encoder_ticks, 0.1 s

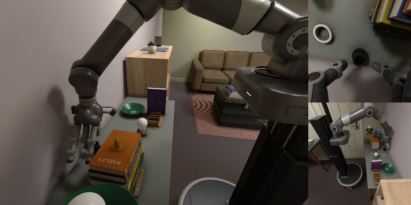R joints 7 64 24 79 -47 46 -80, 711 97 82, 7 1 -100, -15 99 0, 58, tips 0 -42 176, 30 123 159, 0 40 178, -30 125 157. Torso joints 901. Base. Camera 385 532 510, 13 -88 -46, -99 -16 2
2130,2776,2327,2952,1509,2575,1140,58,0,-42,176,30,123,159,0,40,178,-30,125,157,901,0,0,2048

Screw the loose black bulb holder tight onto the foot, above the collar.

2126,2795,2320,2943,1507,2562,1147,50,0,-39,176,30,124,157,0,36,178,-30,125,157,901,0,0,2048
